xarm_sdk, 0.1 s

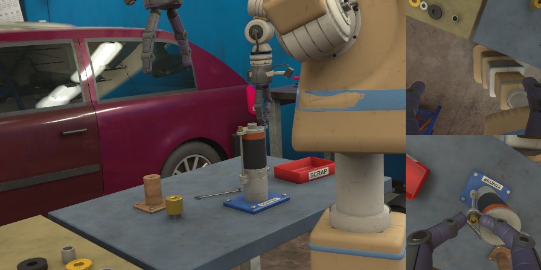R 294 -254 233, 0 0 -100, -2 100 0, 16, tips 0 -17 146, 0 16 147. L 301 240 426, 0 0 -100, 0 -100 0, 126, tips 0 75 146, 0 -74 147. Base. Camera -158 1050 470, 43 -88 -19, -90 -43 -7
right.set_servo_cartesian([293.6, -253.8, 232.8, -179.9, 0.0, -178.6])
right.set_gripper_position(106)
right.move_thumb(0.0, -16.5, 145.9)
right.move_index(0.0, 15.7, 146.7)
left.set_servo_cartesian([300.8, 239.6, 426.0, -179.9, 0.1, 0.0])
left.set_gripper_position(850)
left.move_thumb(0.0, 74.6, 146.0)
left.move_index(0.0, -74.1, 146.5)
base.move(0.0, 0.0, 0.0)

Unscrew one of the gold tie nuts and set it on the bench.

right.set_servo_cartesian([294.1, -253.3, 232.6, -179.9, 0.0, -205.6])
right.set_gripper_position(107)
right.move_thumb(0.0, -16.6, 145.8)
right.move_index(0.0, 15.5, 146.7)
left.set_servo_cartesian([300.9, 239.5, 426.1, -179.9, 0.0, 0.0])
base.move(0.2, -0.1, 0.0)
